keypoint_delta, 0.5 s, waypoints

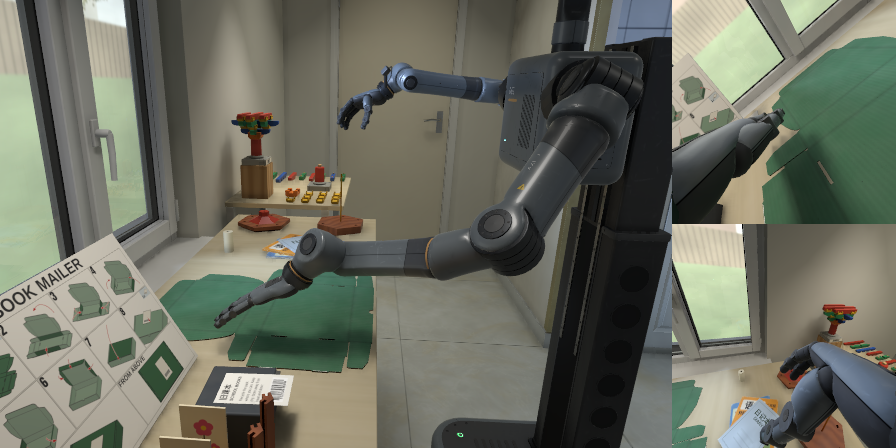R 56 117 1523, -36 85 -38, -77 -4 63, 74, tips 17 1 124, 28 92 125, 6 92 125, -17 92 121. L -136 496 868, -4 100 0, 100 4 -9, 28, tips 58 -103 74, 33 -143 97, 6 -153 102, -22 -144 97. Base. Camera 1242, 0 29 96, 100 -1 0

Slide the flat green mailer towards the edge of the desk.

R502591562454447451475478484t500500500i500499500m500500500r500500500 L500504500t500500500i500500500m500500501r500501501 B500500500
